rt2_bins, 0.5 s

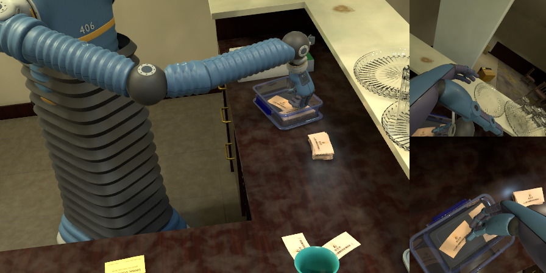R 638 395 831, -63 27 -73, 75 -6 -66, 15, tips 15 27 144, 23 57 142, 6 57 142, -11 58 138. L 670 364 1257, 92 -18 -34, -14 -98 13, 116, tips 15 27 139, 23 -111 142, 6 -111 142, -11 -111 137. Camera 1545 -929 1755, -60 58 -55, 74 66 -11

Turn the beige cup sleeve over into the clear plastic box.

0 135 126 139 128 128 128 222 128 128 128 128 128 128 128 128 128 128 128 128 128 128 128 128 128 128 0 128 128 128 128 128 128 128 128 128 128 128 128
